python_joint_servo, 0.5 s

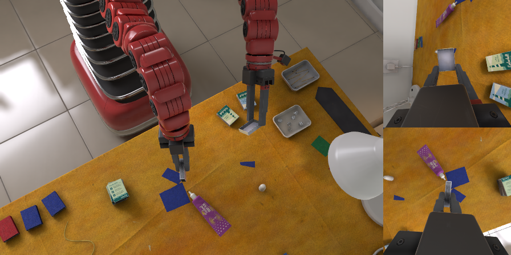R joints -58 23 37 9 21 -32 26, 731 -135 95, 34 -7 -94, -49 -87 -11, 12. L joints -11 10 26 25 64 -26 -65, 719 98 106, 66 -38 -65, -74 -16 -65, 37. Torso joints 560. Camera 1007 -290 1114, -32 21 -92, 51 86 2
right.servo_j([-1.007, 0.395, 0.641, 0.151, 0.360, -0.556, 0.451])
right.gripper.move(0.012)
left.servo_j([-0.200, 0.182, 0.457, 0.444, 1.118, -0.459, -1.132])
left.gripper.move(0.037)
torso.move(0.560)

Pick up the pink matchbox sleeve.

right.servo_j([-0.764, 0.337, 0.609, 0.238, 0.794, -0.618, 0.298])
right.gripper.move(0.009)
left.servo_j([-0.196, 0.175, 0.447, 0.442, 1.141, -0.431, -1.272])
left.gripper.move(0.035)
torso.move(0.561)
